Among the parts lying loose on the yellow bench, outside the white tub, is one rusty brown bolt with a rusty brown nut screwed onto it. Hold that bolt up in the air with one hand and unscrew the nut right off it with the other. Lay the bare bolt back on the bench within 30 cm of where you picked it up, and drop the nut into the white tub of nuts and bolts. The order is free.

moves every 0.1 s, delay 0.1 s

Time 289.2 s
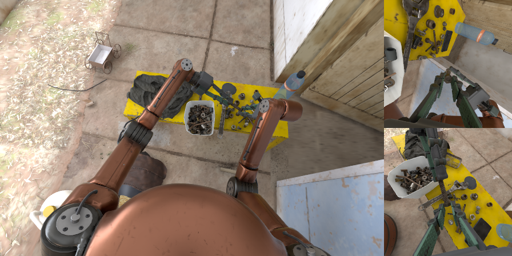C568 R565704353468585542547476585020e552694259 L544697363583543466549414510021e447669306

L500499500443471524500
L500499500436466527500
L500499500433465528500
L500499500432464529500
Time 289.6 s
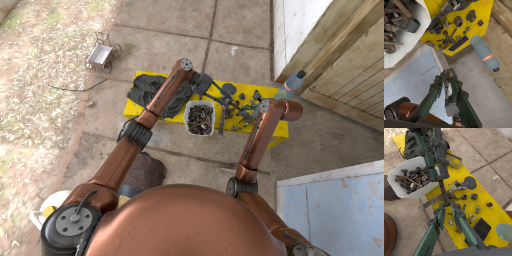C568 R565704353468585542547476585020e552694259 L544697363583543465554454571021e447668306

L500499500431464529500
L500499500431464529500
L500499500431464529500
L500500500432464529500
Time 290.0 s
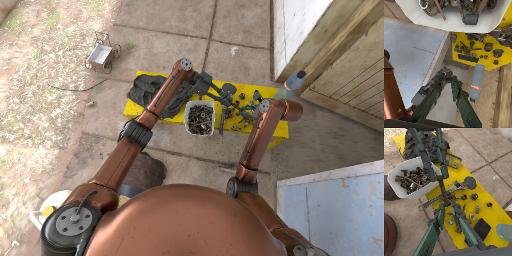C568 R565704353468585542547476585020e552694259 L544697363583543465523530593021e447669306

L500500500432464529500
L500500500432464529500
L500499500431464530500
L500499500431464530500e498500499
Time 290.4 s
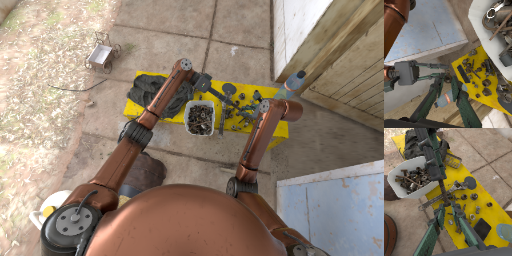C568 R565704353468585542548476585020e552694259 L544697363583543465477584548021e448669306

L500499500431464530500
L500499500432463529500
L500499500432463529500
L499499500432463529500
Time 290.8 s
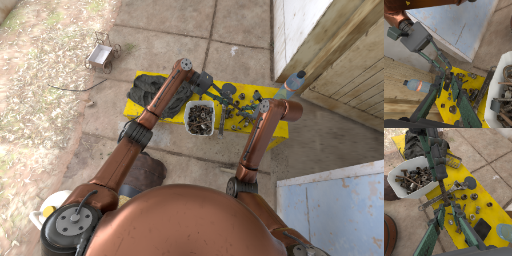C568 R565704353468585542548476585020e552694259 L544697363583543466447579469021e447669306

L499499500431464529500
L499499501431464529500
L499499501431464529500
L499499501431464529500
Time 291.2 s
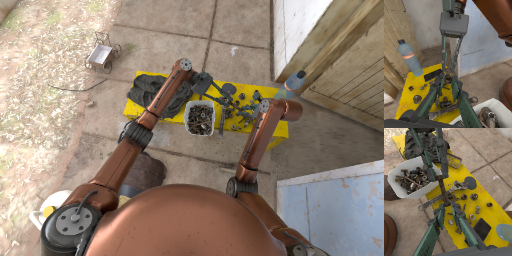C568 R565704353468585542547476585020e552694259 L544697363583543465455517412021e448669306

L498499501432464529500e498499500
L498499501435465528500
L498499501452474521500
L498499500471484513500
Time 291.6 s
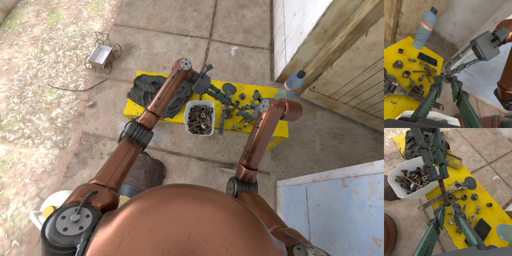C568 R565704353468585542547476585020e551694259 L543696363583543465493446416021e448669306

hold
hold
hold
L499499501
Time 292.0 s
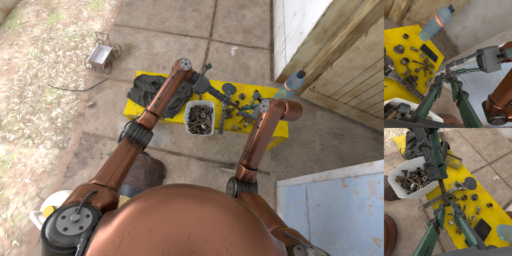C568 R565704353468585542547476585020e552694259 L543697363583543465501437422021e448669306

hold
hold
L499499500501500500510
hold
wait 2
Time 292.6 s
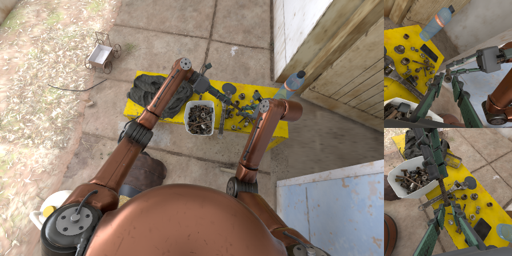C568 R565704353468585542547476585020e552694259 L543696364583543466501437422031e448669306

L500500500504502498500
L500500500520510491500
L501500499540521483500
L501500499557529476500
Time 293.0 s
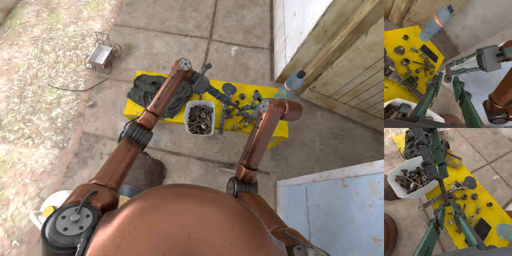C568 R565704353468585542547476585020e552694259 L543696364583543466495445417031e448669306

L502500499565534473500
L502501499568535471500
L502501499568536471500
L501500499568536471500
